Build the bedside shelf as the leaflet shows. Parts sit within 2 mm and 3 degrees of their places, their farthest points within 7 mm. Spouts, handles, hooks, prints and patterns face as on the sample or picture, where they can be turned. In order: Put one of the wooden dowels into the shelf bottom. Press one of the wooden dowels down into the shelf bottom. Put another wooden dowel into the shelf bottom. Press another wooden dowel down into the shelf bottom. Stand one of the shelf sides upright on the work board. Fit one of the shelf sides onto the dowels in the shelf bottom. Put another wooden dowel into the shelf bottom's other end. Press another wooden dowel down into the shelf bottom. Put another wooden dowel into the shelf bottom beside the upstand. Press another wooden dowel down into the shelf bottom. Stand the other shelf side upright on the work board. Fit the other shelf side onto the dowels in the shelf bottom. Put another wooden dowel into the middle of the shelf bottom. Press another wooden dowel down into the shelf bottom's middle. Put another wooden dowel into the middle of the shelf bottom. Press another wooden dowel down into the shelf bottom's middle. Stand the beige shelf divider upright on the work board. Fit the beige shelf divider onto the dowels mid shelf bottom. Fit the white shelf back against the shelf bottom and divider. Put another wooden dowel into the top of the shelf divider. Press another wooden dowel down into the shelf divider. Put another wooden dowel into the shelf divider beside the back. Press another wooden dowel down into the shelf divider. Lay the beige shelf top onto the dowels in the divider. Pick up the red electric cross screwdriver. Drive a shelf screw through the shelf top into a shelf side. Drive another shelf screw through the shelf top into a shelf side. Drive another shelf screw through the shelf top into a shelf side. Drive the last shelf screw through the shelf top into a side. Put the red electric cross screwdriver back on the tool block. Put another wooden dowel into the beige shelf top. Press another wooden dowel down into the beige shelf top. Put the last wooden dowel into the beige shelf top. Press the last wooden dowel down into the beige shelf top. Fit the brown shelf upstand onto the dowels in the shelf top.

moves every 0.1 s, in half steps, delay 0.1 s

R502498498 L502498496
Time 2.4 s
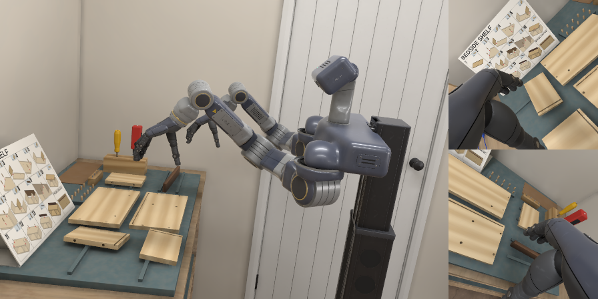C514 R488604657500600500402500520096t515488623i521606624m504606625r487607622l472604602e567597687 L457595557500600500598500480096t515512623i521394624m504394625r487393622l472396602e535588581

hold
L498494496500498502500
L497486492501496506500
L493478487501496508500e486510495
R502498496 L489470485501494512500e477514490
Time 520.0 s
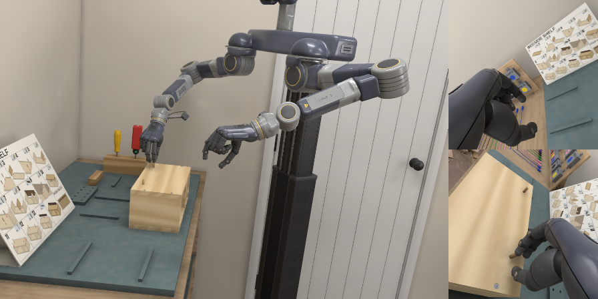C514 R442624654499600497477497403017t515530624i523560624m506565625r490540566l479539559e467546750 L498586538458591494590542514022t515479624i515427625m507457574r490460566l479461559e613518546

Ri503516504
Ri503516504
Rt500492500i502526502m500508500
R503522506i502528502
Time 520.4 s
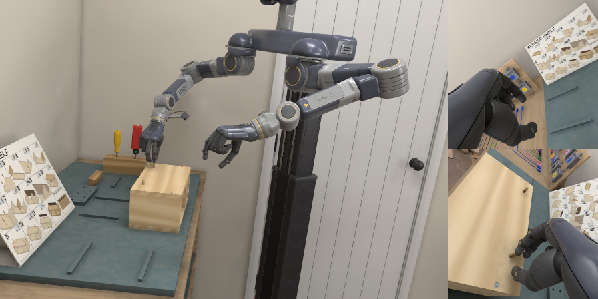C514 R442624654499600497477497403018t515529624i523561625m506565625r490540566l479539559e467546750 L498586539458591494590542514022t515479624i515427625m507457574r490460566l479461559e613518546

R503514506i502530501
R502500504506498499500i503530502
R502488504504494500500i501512500
R505472513502488500500i499488500
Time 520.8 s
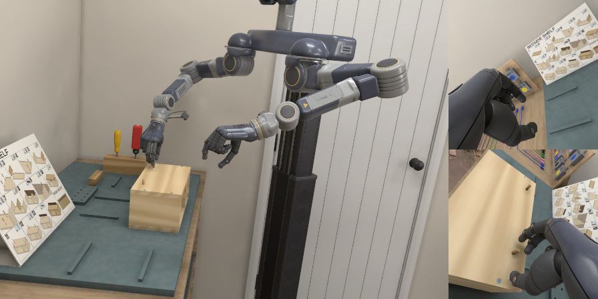C514 R442624655500600500479500402044t515522624i525591626m506573625r490540566l479539559e467546750 L498586539458591494590542514022t515479624i515427625m507457574r490460566l479461559e613518546

R509476527500480500500i498482499
R512486539500470500500
R514494546500464500500i500494499
R514498546500462500500i500498500
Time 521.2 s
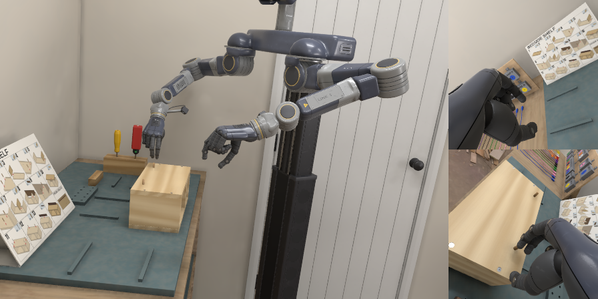C514 R444620661500600500496500400036t515521624i524574625m506573625r490540566l479539559e470542753 L498586538458591494590542514022t515479624i515427625m507457574r490460566l479461559e613518546

R512500545500462500500e519504512
R512500545502462500500
R514500546502462502500
R515500546500462500500
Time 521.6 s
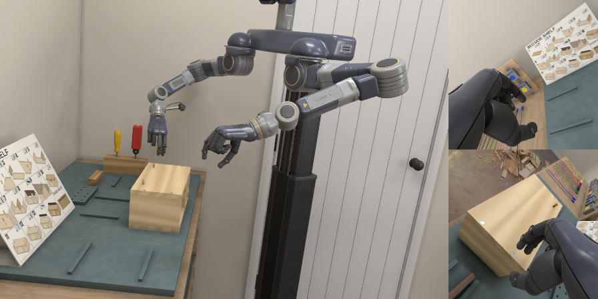C514 R446620671499600501525501403036t515522624i524572625m506573625r490540566l479539559e475543757 L498586538458591494590542514022t515479624i515427625m507457574r490460566l479461559e613518546

R515500548500460500500
R513500548502460500500
R511500547502462500500e496486502
R512500545502462500500
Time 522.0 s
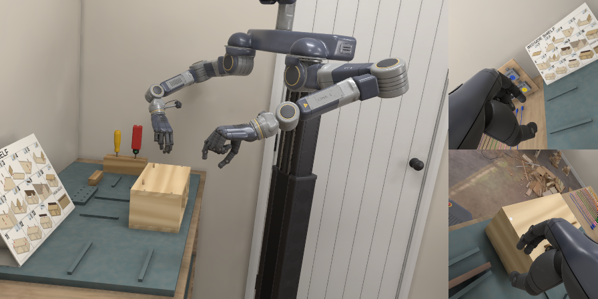C514 R449620681499600501552501415036t515522624i524572625m506573625r490540566l479539559e477544758 L498586539458591494590542514022t515479624i515427625m507457574r490460566l479461559e613518546

R514502546502462500500
R515502546500462500500
R514512546500462500500
R514526546502462500500e490498495
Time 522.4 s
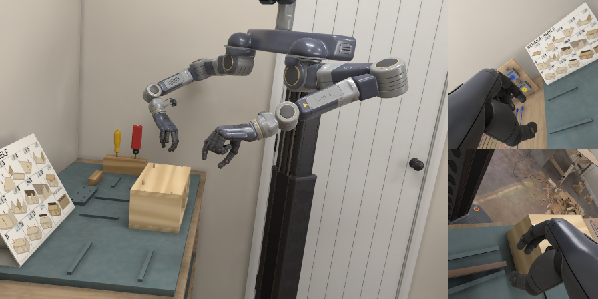C514 R451620691498600500574501433036t515522624i524572625m506573625r490540566l479539559e477542759 L498586538458591494590542514022t515479624i515427625m507457574r490460566l479461559e613518546

R514544546502462502500e491504493
R514562546502462502500e491518489
R514576546502462500500e486528482
R514582546500460500500e486530480
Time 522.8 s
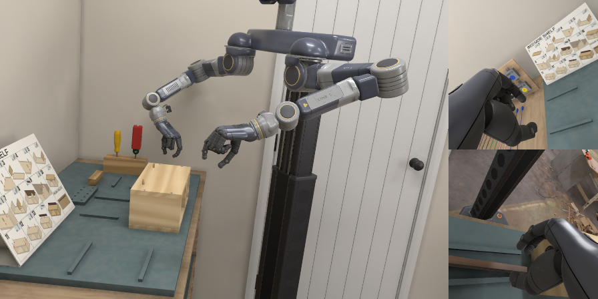C514 R454632701497600501590503457036t515522624i524572625m506573625r490540566l479539559e476544757 L498586539458591494590542514022t515479624i515427625m507457574r490460566l479461559e613518546

R514578544500464500500
R512568539502468500500
R511552531502474500500
R508534519500484502500
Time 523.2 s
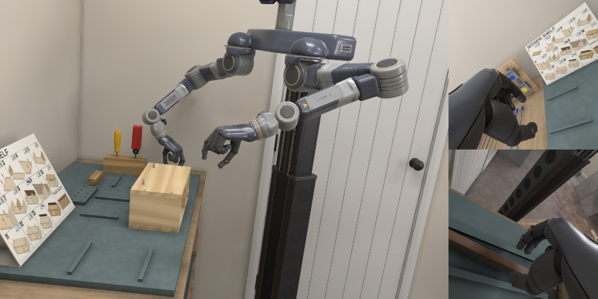C514 R456648710498600501598502482036t515522624i524572625m506573625r490540566l479539559e473550753 L498586539458591494590542514022t515479624i515427625m507457574r490460566l479461559e613518546

R505518511500492502500
hold
hold
hold
R500508500t500504500i500495500m500496500
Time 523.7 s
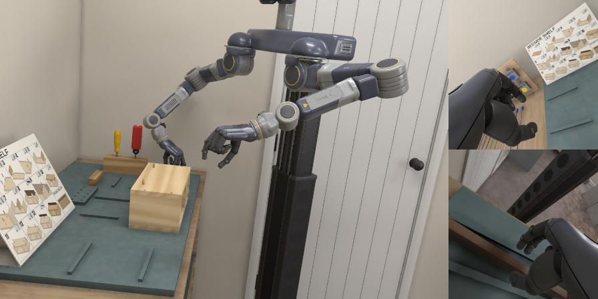C514 R457651712497600500599503487036t515522624i524572625m506573625r490540566l479539559e473553752 L498586539458591494590542514022t515479624i515427625m507457574r490460566l479461559e613518546

R500516498500500498500
R500526496500500496500t500504500i500495500m500496500
R500532496500500496500t500504500i500495500m500496500e488520481
R500528498t500504500i500495500m500496500e490516483
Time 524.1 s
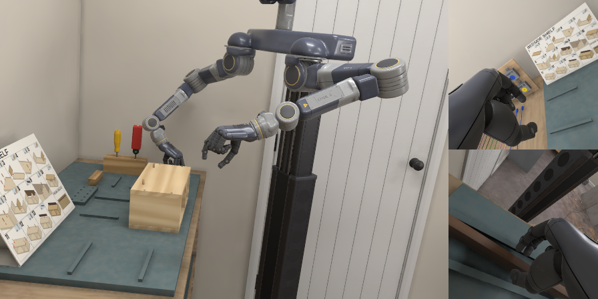C514 R456655711499600501599501487028t515525624i524568625m506569625r490540566l479539559e472555750 L498586539458591494590542514022t515479624i515427625m507457574r490460566l479461559e613518546

R502520500t500504500i500495500m500496500e495512489
R502510500t500504500i500495500m500496500
Rt500504500i500495500m500496500
Rt500504500i500495500m500496500
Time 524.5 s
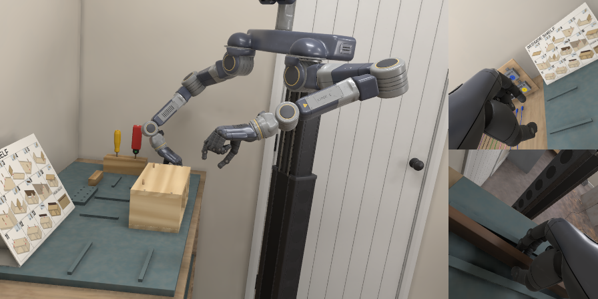C514 R456659711500600501599500487018t515530624i524562625m506564625r490540566l479539559e471558748 L498586539458591494590542514022t515479624i515427625m507457574r490460566l479461559e613518546

Rt500504500i500494500m500496500
Rt500499500i500499500m500496500
Rm500495500
Rm500495500
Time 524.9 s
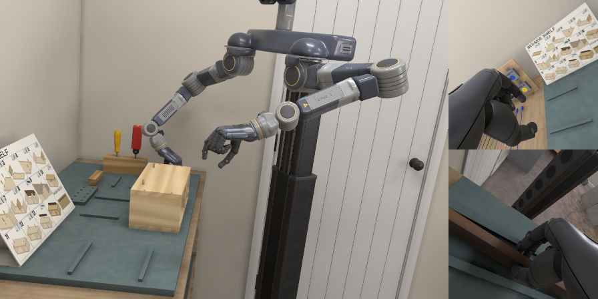C514 R456659711499600501599501487013t515531625i524558626m506559625r490540566l479539559e471558748 L498586539458591494590542514022t515479624i515427625m507457574r490460566l479461559e613518546

Rt500506499i499496499m500499500
R502496500t501514497i499493498m500498498r500500498l500500499
R502492500t502520494i498490497m500495497r500500497l500500497
R502482502t502519494m500493496l501500497 L500498502
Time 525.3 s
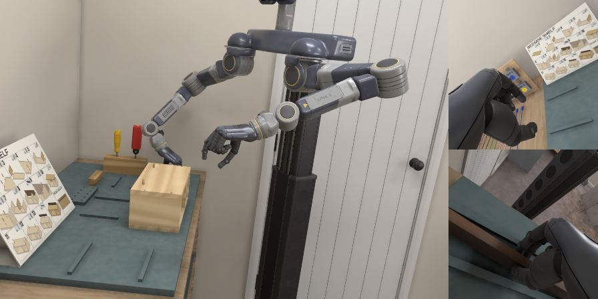C514 R456659711499600501599501487011t515531625i524557626m506558626r490540566l479539559e471558748 L498586539458591494590542514022t515479624i515427625m507457574r490460566l479461559e613518546

R500472500498502498500i498489496m499491496r500500497 L500498504
R500460496500506498500r500500497l501501498 L499500506500502502500
R501452488500512500500l500500498 L499500506
R498450480500522502500r500500497l500500498e506474517 L499500506
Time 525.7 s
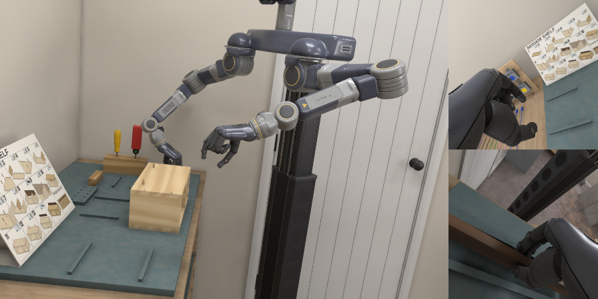C514 R456653710500600500599500485010t515533624i524557626m506558625r490540562l479539556e472555750 L497586539458591494590543513022t515479624i515427625m507457574r490460566l479461559e613519546

R497450474500528500500r500500497l500500498 L499498508
R495450469500534500500 L497498508500502500500
R495452465500536500500r500501498l500501498 L497500508
R496452463500538500500 L495500510
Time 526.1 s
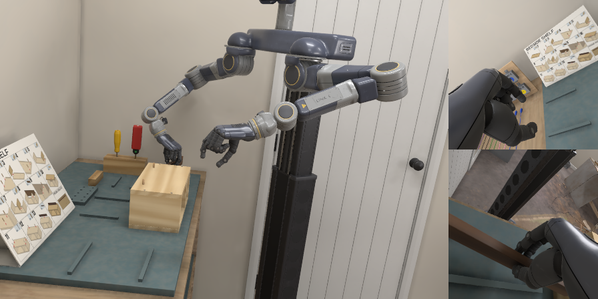C514 R455643705500600501594500466010t515533624i524557626m506558625r491540559l479540553e474550754 L496586541458590495589543512022t515479624i515427625m507457574r490460566l479461559e613520546

R496452463498538500500e513484515 L495500512500502502500
R496452463498536500500r499501498l500501499 L495498514
R495452465500536500500 L495498514500502502500
R495452465500538500500 L492498515
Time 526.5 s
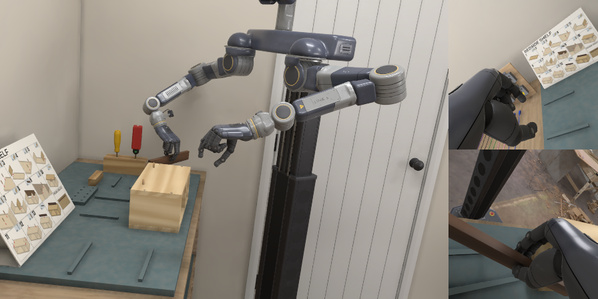C514 R454632697500600500581500441010t515533624i524557626m506558625r490541557l479541552e477547757 L495586543457590495589543511022t515479624i515427625m507457574r490460566l479461559e613523545

R495452465500538500500t503518494r500502499 L492500515500504502500
R496456463500538500500e513484511 L492500515
R496460463498538500500e511486509 L492500515
R495470465498536500500e511490509 L490498519500502502500
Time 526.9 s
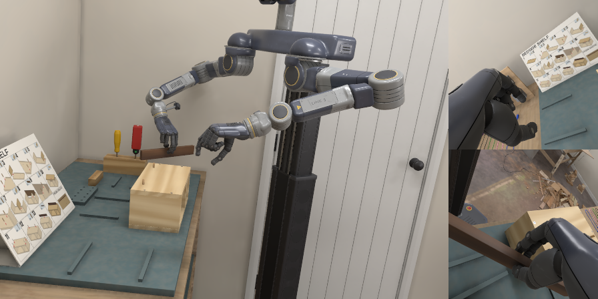C514 R452622689501600501561500421010t515533624i524557626m506558625r490543556l478541551e480544760 L493586546456590496589544510022t515479624i515427625m507457574r490460566l479461559e612526544

R495480465500536502500e508496505 L490498519500504502500
R496490463500538502500e506500503 L490498519500504502500
R496496463500538500500e502502500 L488498519500504502500
R495498465500538500500e500500500 L488498519
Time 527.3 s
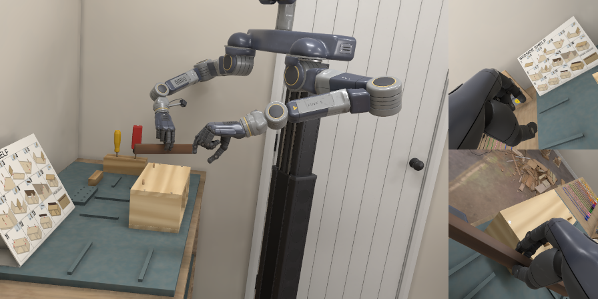C514 R451618680500600500536500407010t515533624i524557626m506558625r490543556l478541551e482543761 L490586550455589497589545508022t515479624i515427625m507457574r490460566l479461559e611531544

R495498465500538500500e494496497 L490500521500502502500
R495500465498536500500e490492497 L490500521500504502500
R495500465500536502500 L490498519
R495498465500538502500 L490498519500504502500
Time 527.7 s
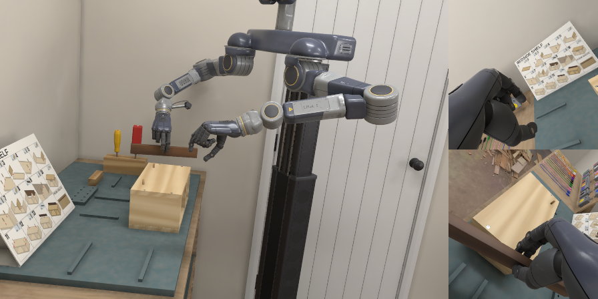C514 R450618672501600500509500400010t515533624i524557626m506558625r490543556l478541551e481542761 L487586554454589498588546505022t515479624i515427625m507457574r490460566l479461559e609536543

R496498463500538500500 L490500519
R498498464500538500500 L488500519500502502500
R498498464500538500500 L488498519500504502500
R498498464498538500500 L490498521500504502500
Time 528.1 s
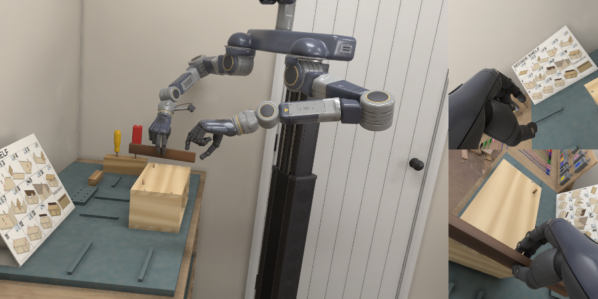C514 R448618665500600501481501402010t515533624i524557626m506558625r490543556l478541551e475538758 L484586558453588498588547503022t515479624i515427625m507457574r490460566l479461559e607541543

R496498463498538500500 L490498519
R493498465500538500500 L492498519500502502500
R495498465500538500500 L492498519500504502500
R495498465500540502500 L492500517500504502500
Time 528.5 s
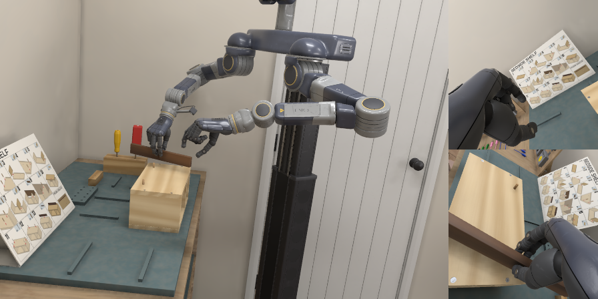C514 R447618656501600500454500411010t515533624i524557626m506558625r490543556l478541551e476551755 L481586562452588499588548501022t515479624i515427625m507457574r490460566l479461559e604546542

R493498465500540502500 L491500513
R493498465500538500500 L493500511500502502500
R495498465502538500500 L493498513
R495500465502538502500 L495498514500502500500
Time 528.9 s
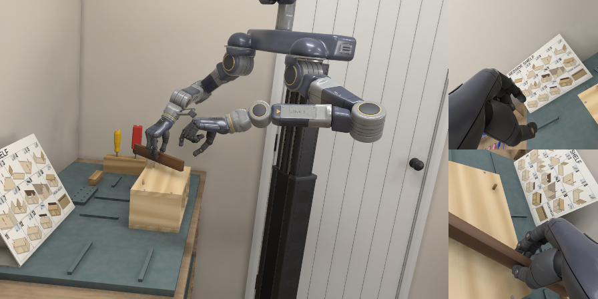C514 R446618648501600499430500428010t515533624i524557626m506558625r490543556l478541551e478568746 L479586565451587500587549499022t515479624i515427625m507457574r490460566l479461559e602549542

R495500465500536502500 L495498514
R495498465500536500500 L495500512500502502500
R496498463500538500500 L497500510
R496498463500538500500 L497500508
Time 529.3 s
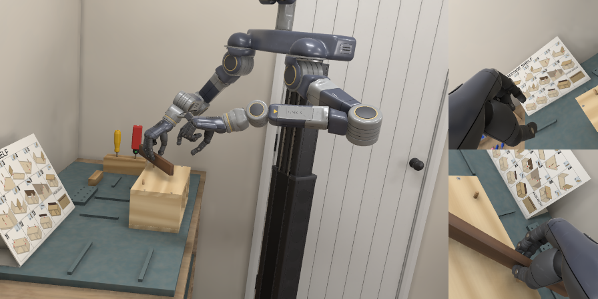C514 R444618640500600500413500451010t515533624i524557626m506558625r490543556l478541551e477580731 L477586567450587501587550498022t515479624i515427625m507457574r490460566l479461559e600552542

R495498465500536500500 L497498510500502500500
R495500465500536502500i497488496e481514428 L497498508
R495500465500536502500 L499498506
R497498470500534500500 L499500506
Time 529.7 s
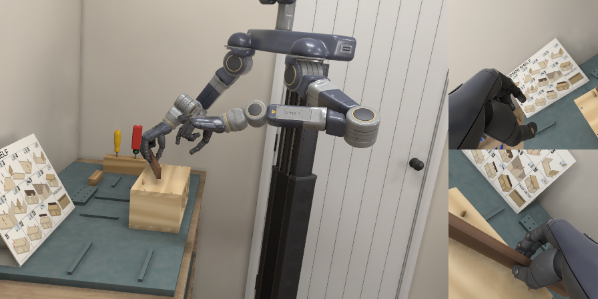C514 R443618632500600500403500477010t515532624i524557626m506558625r490543556l478541551e474586715 L476586569450587502587550497022t515479624i515427625m507457574r490460566l479461559e598553541

R498498476500528500500 L499498506
R498498484500518502500 L501498506500502502500
R499498490500512502500
hold
